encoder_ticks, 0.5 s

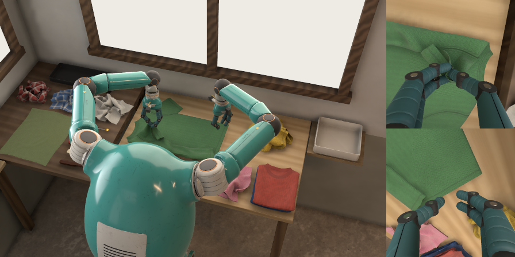R joints 98 52 -76 86 89 -83 86, 552 -148 860, 0 1 -100, 87 -50 0, 20, tips 0 -19 146, 12 18 147, -12 18 147. L joints 97 54 -81 86 103 -88 -33, 483 167 840, -29 0 -96, -8 100 2, 0, tips 0 5 142, 12 -7 144, -12 -7 144. Torso joints 431. Base. Camera -800 -470 2407, 63 21 -75, 30 -95 -2
3159,2641,1187,3032,3064,1101,3022,20,0,-19,146,12,18,147,-12,18,147,3154,2659,1127,3031,3225,1044,1673,0,0,5,142,12,-7,144,-12,-7,144,431,0,0,2048

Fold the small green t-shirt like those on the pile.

3159,2642,1187,3032,3064,1101,3021,20,0,-18,146,12,17,146,-12,18,146,3123,2572,1119,2854,3227,1023,1572,0,0,-9,134,12,5,138,-12,5,139,431,0,0,2048
